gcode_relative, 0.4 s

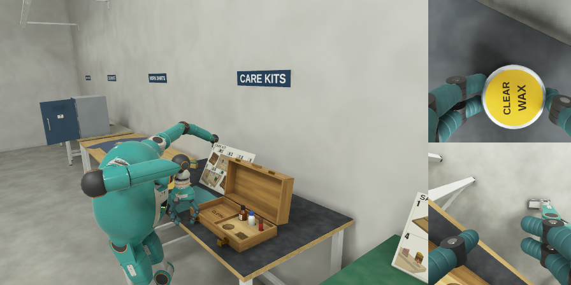R 353 -359 203, 0 0 -100, -100 -1 0, 39, tips 0 -29 145, 12 28 147, -12 28 147. L 311 815 39, 12 27 -96, 91 -42 -1, 50, tips 0 47 145, 12 -19 147, -12 -20 147. Base. Camera 665 -1370 775, -17 95 -24, 99 17 -4

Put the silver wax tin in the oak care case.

T1 G91 G1 X0.0 Y0.0 Z0.0 A0.0 B0.0 C0.0 S39.8
T2 G91 G1 X-8.8 Y-3.8 Z31.7 A-0.5 B1.1 C-1.8 S35.4
